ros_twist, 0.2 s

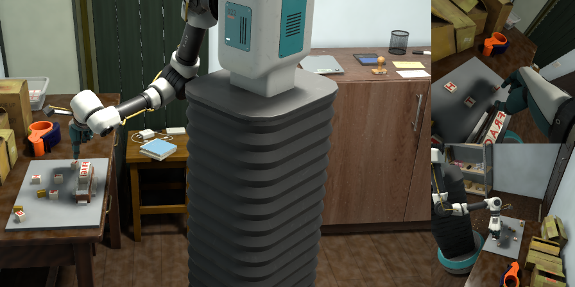R 273 -479 842, 12 -6 -99, -47 -88 0, 21, tips 15 22 124, 15 72 126, 6 43 74, -10 40 66, -21 39 59. Base. Camera 1103 974 1712, -62 -63 -46, -72 70 1

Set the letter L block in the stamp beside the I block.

twist: {linear: {x: -0.030, y: -0.083, z: -0.024}, angular: {x: -0.06, y: -0.07, z: -1.13}}
gripper: {position: 0.021}
thumb: {thumb_x: 0.000, thumb_y: 0.000, thumb_z: 0.000}
index: {index_x: 0.000, index_y: 0.000, index_z: 0.000}
middle: {middle_x: 0.000, middle_y: 0.000, middle_z: 0.000}
ring: {ring_x: 0.000, ring_y: 0.000, ring_z: 0.000}
little: {little_x: 0.000, little_y: 0.000, little_z: 0.000}
cmd_vel: {linear: {x: 0.000, y: 0.000}, angular: {z: 0.00}}
